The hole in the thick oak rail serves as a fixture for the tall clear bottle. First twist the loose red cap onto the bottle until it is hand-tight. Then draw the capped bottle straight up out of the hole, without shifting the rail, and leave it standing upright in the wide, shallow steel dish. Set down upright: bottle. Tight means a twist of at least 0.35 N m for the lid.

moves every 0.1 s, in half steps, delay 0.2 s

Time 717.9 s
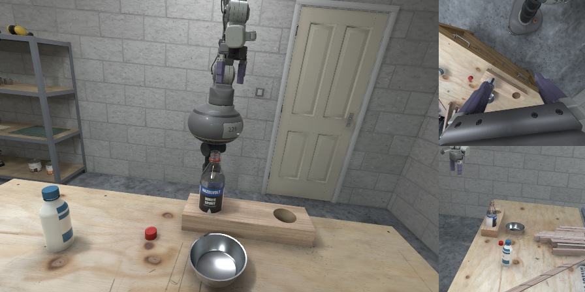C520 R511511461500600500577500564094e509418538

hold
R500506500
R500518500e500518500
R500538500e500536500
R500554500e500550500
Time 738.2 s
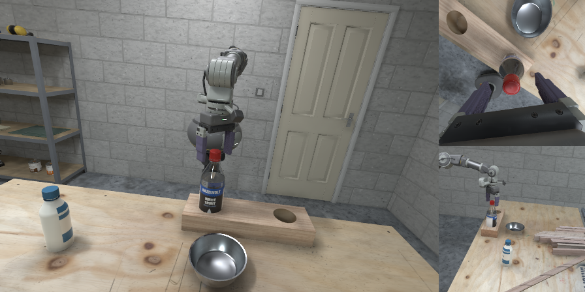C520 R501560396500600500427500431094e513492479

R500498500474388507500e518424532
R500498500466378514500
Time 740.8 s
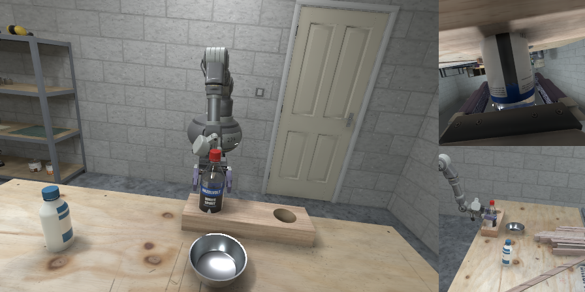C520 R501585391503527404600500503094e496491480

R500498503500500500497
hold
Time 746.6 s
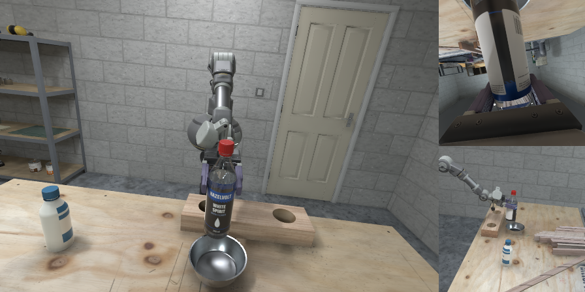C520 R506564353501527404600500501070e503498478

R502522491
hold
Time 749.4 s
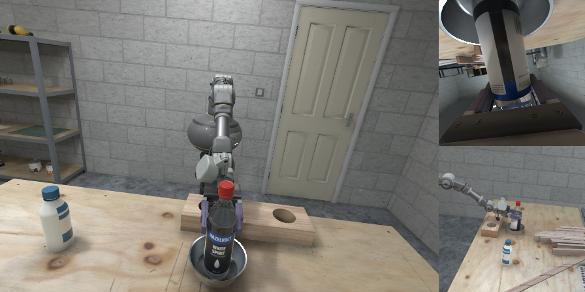C520 R508584345500527404600500500070e506526475

R502498501
R502498504
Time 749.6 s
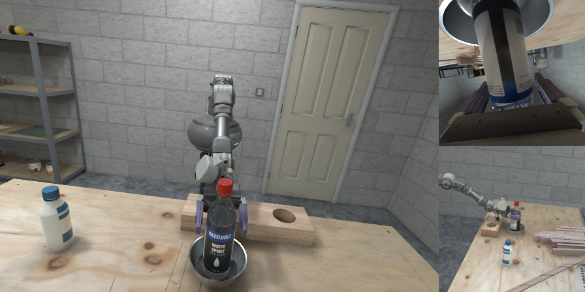C520 R507584345500527404600500500094e506526475

R501494518
R500486538
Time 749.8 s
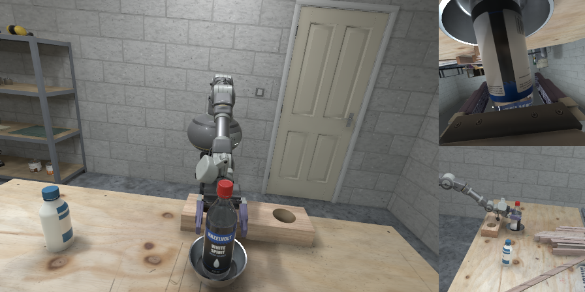C520 R508584345500527404600500500094e506526475

R499476563502500501500
R498466580504500501500e487376510
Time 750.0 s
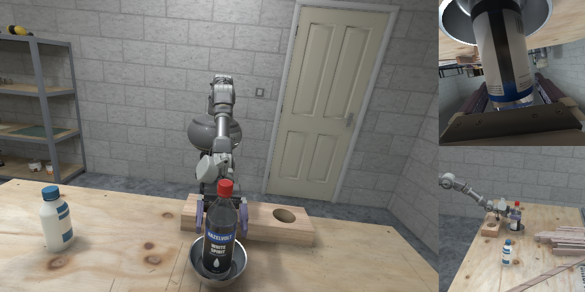C520 R508584346500527404600500500094e506525475

R500458591516500500500e487360520
R500452594526500500500e493354532
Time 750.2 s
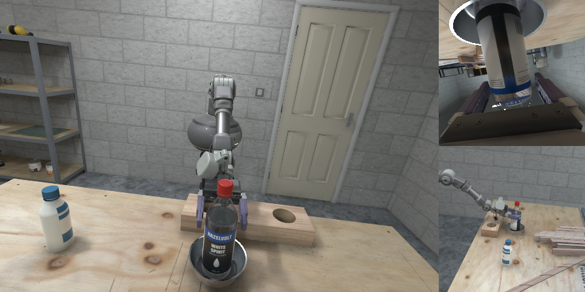C520 R508583350500527404600500500094e505516475

R501446590534500501500e499358540
R499442586538500500500e503366548
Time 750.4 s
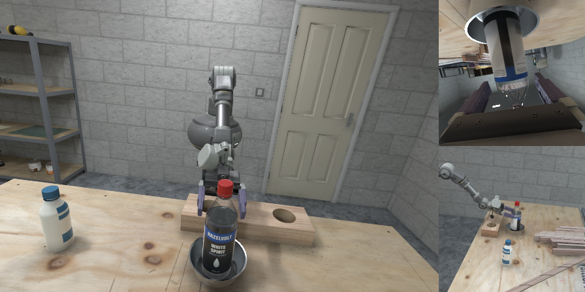C520 R507580356500528404600500500094e504505476

R500438581541500499500e507376553
R501436577541500499500
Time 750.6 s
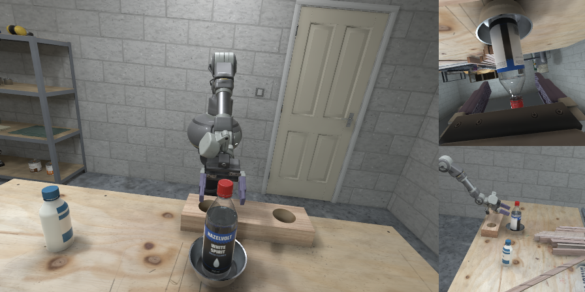C520 R508575366500538407600500500094e504492479

R501438570536500500500
R502444562530500501500
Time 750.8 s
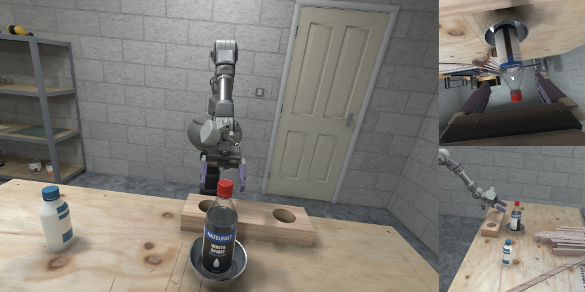C520 R507570373500548412600500500094e504481483

R501454551523500500500
R500464538516500500500
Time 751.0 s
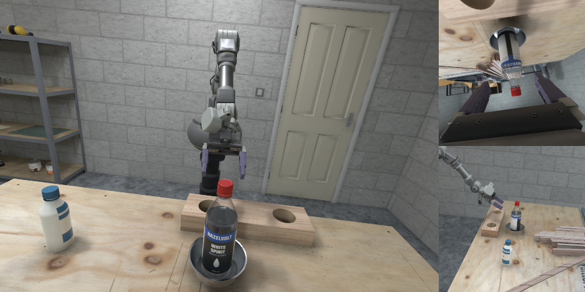C520 R508566377500555417600500500094e505472488

R498478522
R498488509504500501500
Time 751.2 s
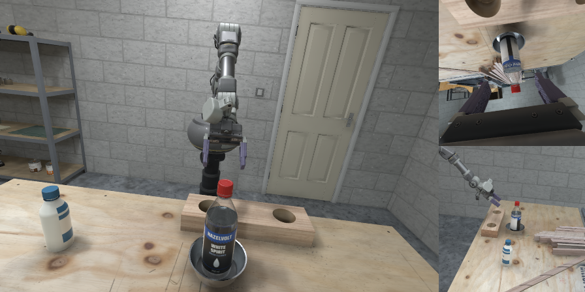C520 R508560384500563422600500500094e506467492

hold
R502498501
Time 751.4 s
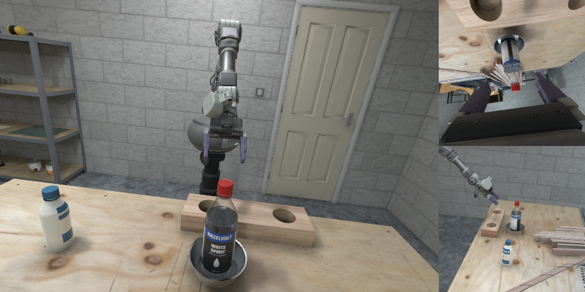C520 R508558386500565424600500500094e506464494

hold
hold
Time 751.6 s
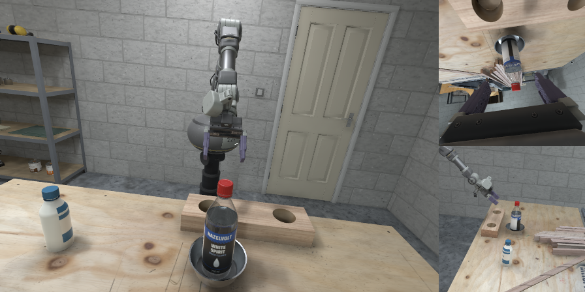C520 R507557386500566425600500500094e506463495

hold
hold
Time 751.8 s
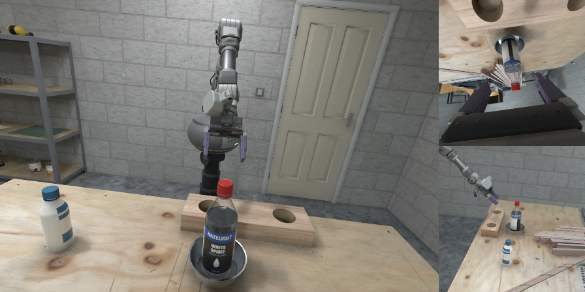C520 R508557386500566425600500500094e507463495

hold
hold
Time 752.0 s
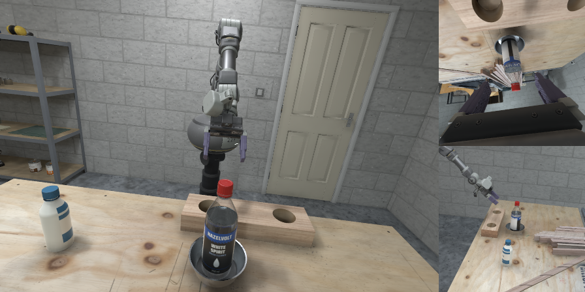C520 R508557386500566425600500500094e507463495

hold
hold
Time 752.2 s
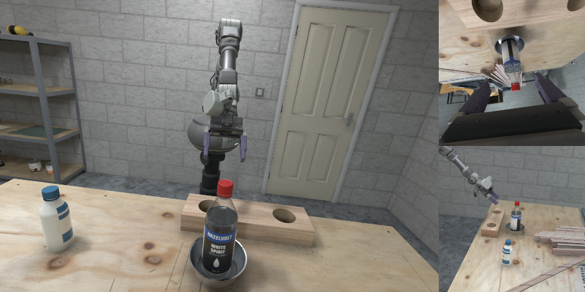C520 R508557387500566425600500500094e507463495

hold
hold
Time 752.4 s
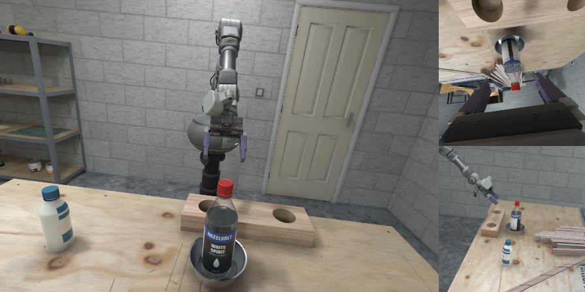C520 R508557386500566425600500500094e507463495

done
